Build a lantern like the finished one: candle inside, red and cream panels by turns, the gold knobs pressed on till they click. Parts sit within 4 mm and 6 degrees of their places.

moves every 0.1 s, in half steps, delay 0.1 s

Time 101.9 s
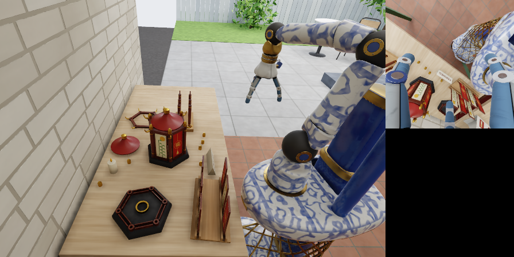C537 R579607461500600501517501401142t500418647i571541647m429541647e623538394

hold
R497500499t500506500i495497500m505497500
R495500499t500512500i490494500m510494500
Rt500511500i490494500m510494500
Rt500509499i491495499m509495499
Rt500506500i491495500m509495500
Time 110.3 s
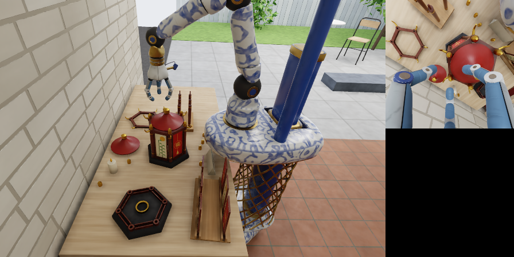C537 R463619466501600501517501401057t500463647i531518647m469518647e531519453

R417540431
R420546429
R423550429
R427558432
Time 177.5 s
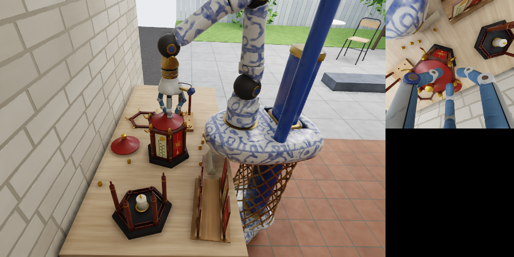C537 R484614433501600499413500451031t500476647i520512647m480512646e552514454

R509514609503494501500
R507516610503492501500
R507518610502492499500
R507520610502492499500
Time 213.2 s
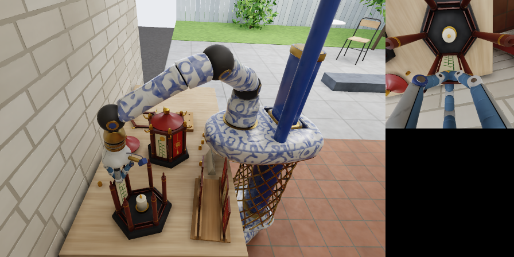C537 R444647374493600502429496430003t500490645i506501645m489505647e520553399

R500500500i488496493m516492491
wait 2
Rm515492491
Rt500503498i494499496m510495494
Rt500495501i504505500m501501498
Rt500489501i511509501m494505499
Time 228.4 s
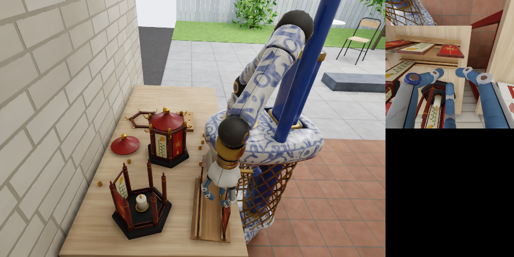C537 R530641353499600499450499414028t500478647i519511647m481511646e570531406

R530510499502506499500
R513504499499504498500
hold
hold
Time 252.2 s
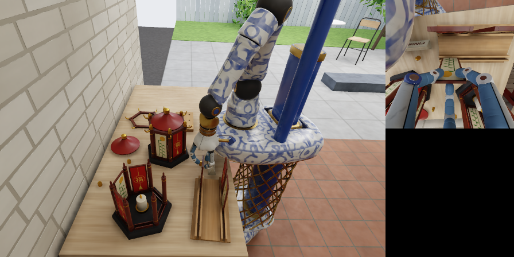C537 R518651399500600500444500417027t500478646i518511647m481511647e558521422

hold
Rt500505500i496498500m505498500
Rt500505500i496497500m505498500
Rt500505500i496497500m505497500
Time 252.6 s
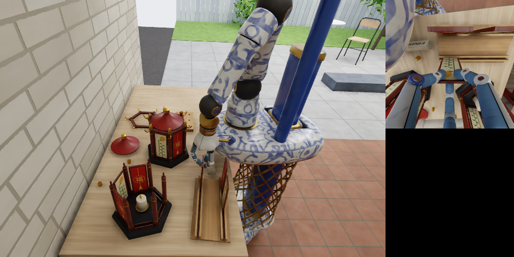C537 R518650399500600500444500417018t500484646i515509647m485509647e558521422

Rt500505500i496497500m505497500
Rt500505500i495498500m505497500
Rt500499500i495498500m500499500
Rt500499500i494497500
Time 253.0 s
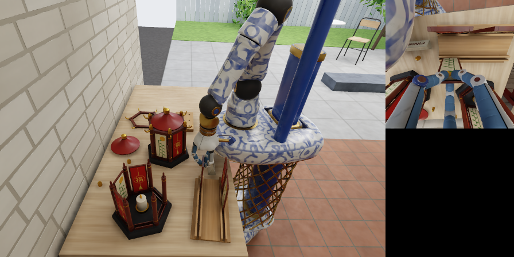C537 R518650399500600500444500417008t500489647i511506647m489507648e558521422

Ri494497499
Rt500503499i496498498m506497498
Rt500507497i492496495m511494495
Rt500511495i488494491m516492491
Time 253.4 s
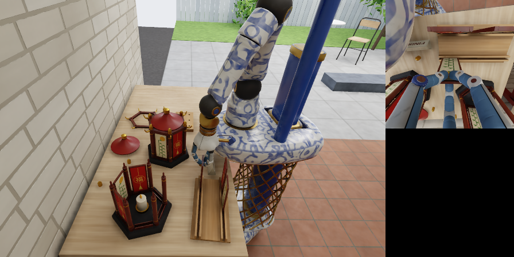C537 R518650399500600500444500417006t500489647i508503647m488506648e558521422

Rt500510495i486494491m517491490
R500492500i487495492
R500482500
R500470500i488496493m515491491
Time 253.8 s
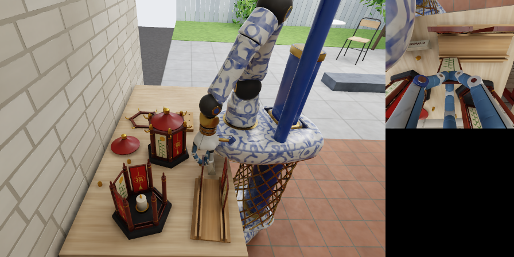C537 R518649399500600500444500417003t500491646i506501646m489506647e559520424

R500464500
R500470500
R499484498
hold
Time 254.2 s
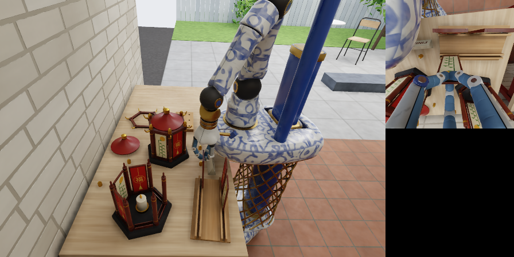C537 R518643399500600500444500417003t500491646i506501646m489506647e560518429

hold
hold
R492496491500504500500
R481490479500510500500
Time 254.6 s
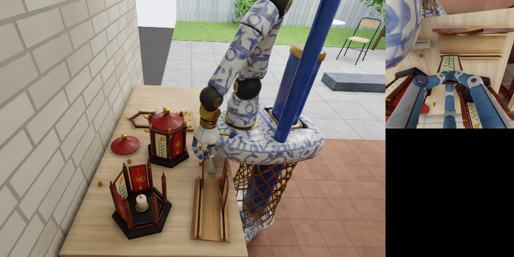C537 R517643398500600500443500418003t500491646i506501646m489506647e560518429

R466484462500520500500i487497493m515490490
R456480445500528500500
R451480434503534501500
R452480431503536501500e503534435
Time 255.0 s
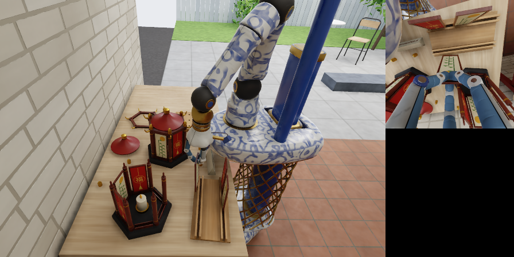C537 R510639390500600501431501428002t500491646i506501646m489506647e560520423

R456480430501538502500e503536438
R459482431499538503500e500536444
R462482432499538503500e496536446
R465484433501538502500e493538449
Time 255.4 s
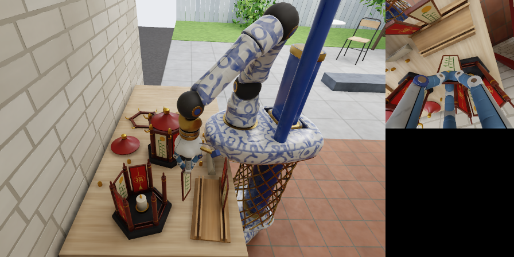C537 R500635373500600503412502453002t500491646i506501646m489506647e560530407

R466484432501536502500i487498493e489540451
R466486432499536503500e488544452
R465488433499538503500
R463492434499538503500
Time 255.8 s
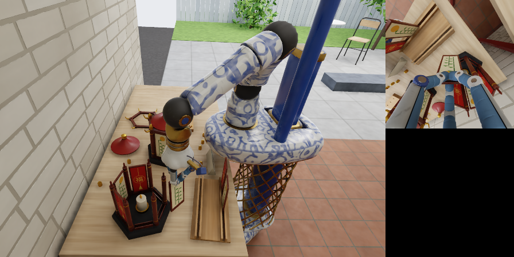C537 R493632358500600505402501479002t500491646i506502646m489506647e557539396

R456498433499538503500
R451504436501536502500
R439514448501536502500
R431524462499536503500
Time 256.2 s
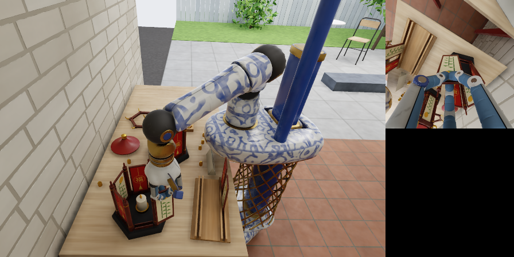C537 R484632347501600506400500503002t500491646i506502646m489506647e551549389

R431532482499532503500
R439534499499526503500
R456526508499518503500i488499493m515489490
R473518509498512501500e486520496
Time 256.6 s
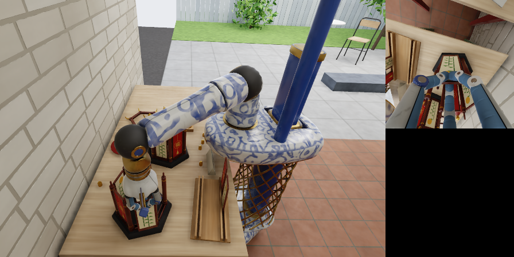C537 R470639344501600507404499526002t500491646i506502646m489506647e536563385

R489508504498506501500e498510497
R497502502
hold
hold
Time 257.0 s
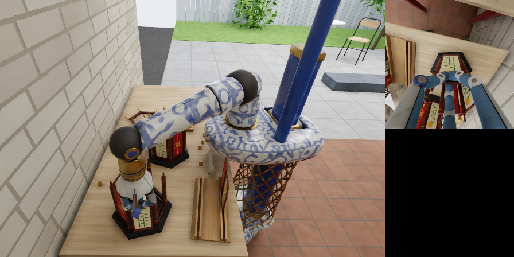C537 R468640344501600507404499529002t500491646i506502645m489506647e535564384

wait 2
Ri488500495
hold
R500500500
hold
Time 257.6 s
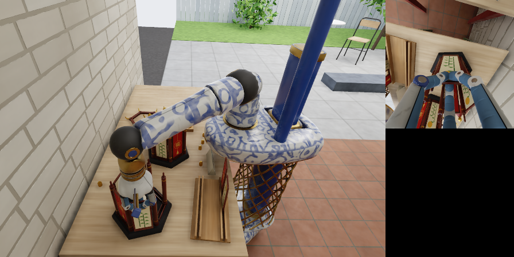C537 R468640344501600506404499529002t500491646i506502646m489506647e535564384

R499500503
R498504520500498500500
R497508534503494501500
R497510530
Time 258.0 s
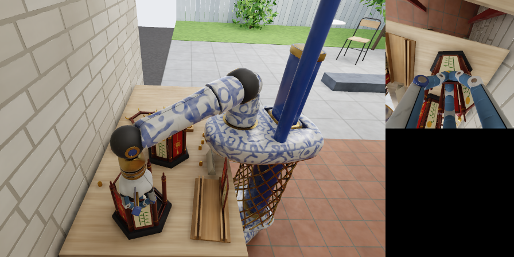C537 R468641347501600507404499528002t500491646i506502646m489506647e536563385

R497512518
R498514508i488494492m516492491
R499516503
R500516500
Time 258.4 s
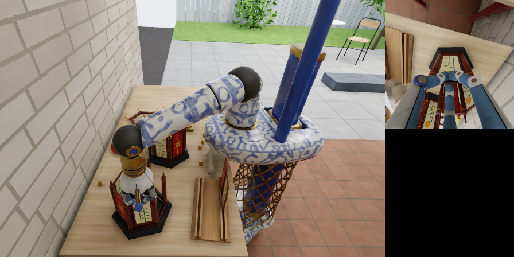C537 R467644350500600507404498526002t500491645i506501645m490506647e537562385

R500518500500498500500
R503520501500488500500i488496493m514490491
R503512501500482500500i488496493m514489491
R501504502500486500500
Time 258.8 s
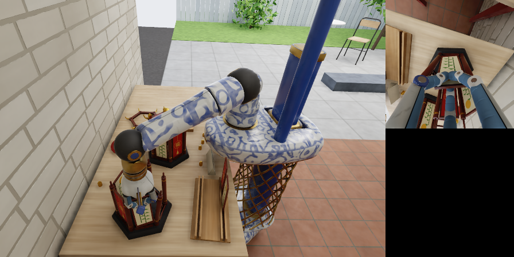C537 R467647350500600507402498521002t500491645i506501645m490507647e537563384

hold
hold
hold
R500488500
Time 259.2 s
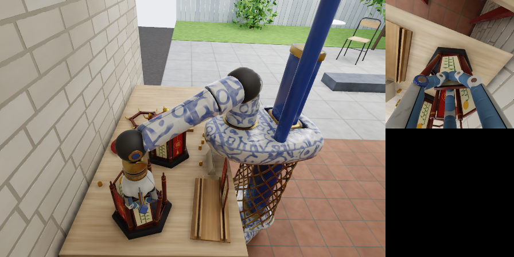C537 R467647350499600507401498517002t500491645i506501645m490507647e537562385

R501474497
R501468490
R503472482
R503482473
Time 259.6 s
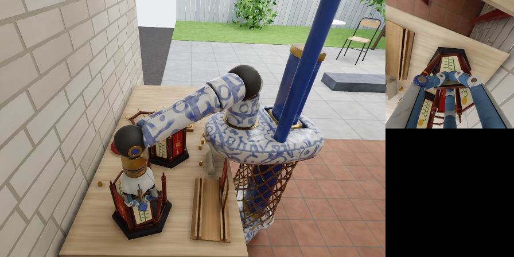C537 R468642349499600507401498517002t500491645i506501645m490507647e537561385

R503490470
R502496480
hold
hold
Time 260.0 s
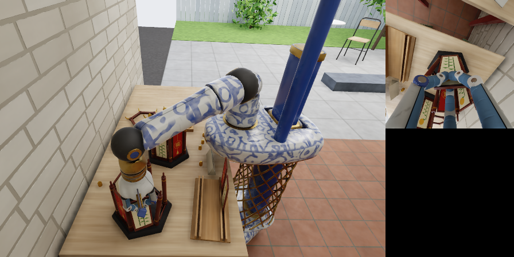C537 R468640344499600508401498517002t500491645i506501645m490507647e535563385

hold
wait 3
R498510520499514503500
R496520537501524506500e523496496
R499524533501522506500
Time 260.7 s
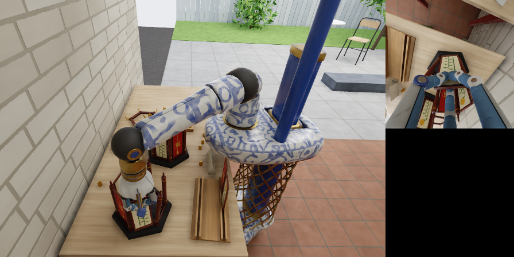C537 R468642347498600507403497523002t500491645i506501645m490507647e538562384

R498524520500514504500
R498522508
R499518503
R500516500
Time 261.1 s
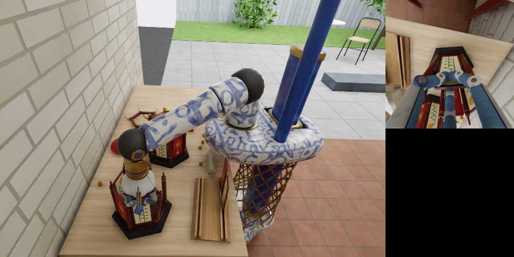C537 R467646351497600508405494532002t500491645i506501645m490507647e539563384

R501516502500498500500
R501512502500490500500
R500506500500482500500
R500502500500486500500
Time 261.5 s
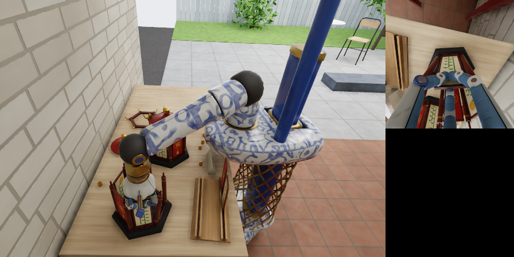C537 R468650351496600508404494529002t500491645i506501645m490507647e539564383

R500500500
Rm515491491
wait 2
Rt500503498i494499496m510494494
Rt500495500i504505500m500500498
Rt500489501i511509501m493504499
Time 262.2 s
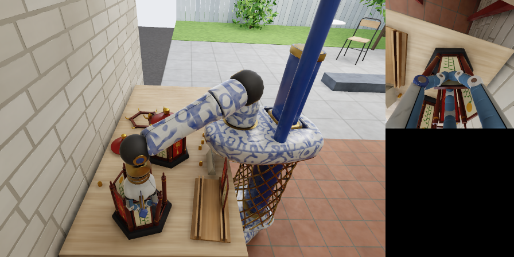C537 R468650351496600508403494523003t500491645i506501645m489507647e539564383

Rt500488502i512510502m493504500
Rt500491501i511508502m493504500
Rt500497500i505503501m497502500
Ri501500500
